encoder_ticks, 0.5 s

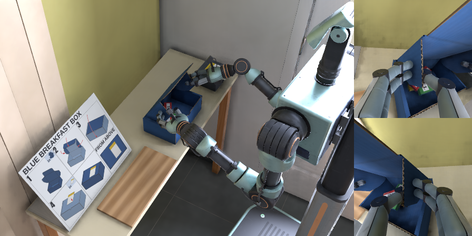R joints 5 -6 107 38 -58 64, 605 -79 949, 74 57 -36, 50 -82 -28, 2, tips 0 -11 146, 12 7 146, -12 9 146. L joints -5 -7 119 24 -51 77, 575 134 948, 87 -35 -36, -25 -93 28, 2, tips 0 11 146, 12 -8 146, -12 -9 147. Torso joints 706. Base. Camera -180 1077 2248, 40 -54 -74, -80 -60 1
2108,1984,3266,2486,1389,2771,2,0,-11,146,12,7,146,-12,9,146,1989,1974,3397,2319,1472,2925,2,0,11,146,12,-8,146,-12,-9,147,706,0,0,2048

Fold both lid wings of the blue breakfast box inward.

2054,2022,3204,2680,1513,2500,1,0,4,139,12,-4,142,-12,-3,142,1923,2006,3334,2504,1647,2665,0,0,-4,140,12,0,143,-12,5,142,706,0,0,2048
